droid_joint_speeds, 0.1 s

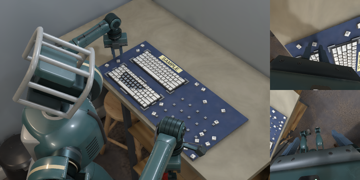R joints 120 41 -95 109 -63 97 -111, 390 -146 289, 0 0 -100, 0 -100 0, 110. L joints -52 49 71 94 66 -101 61, 135 662 50, 1 1 -100, 99 11 1, 24. Torso joints 373. Base. Camera 385 -846 1395, -8 68 -72, 100 4 -7

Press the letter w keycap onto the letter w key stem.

[0.00, 0.00, 0.00, 0.00, 0.00, 0.00, 0.00, 0.00, 0.05, -0.02, -0.21, -0.07, -0.04, 0.10, 0.01, 0.78, 0.000, 0.000, 0.000, 0.00]
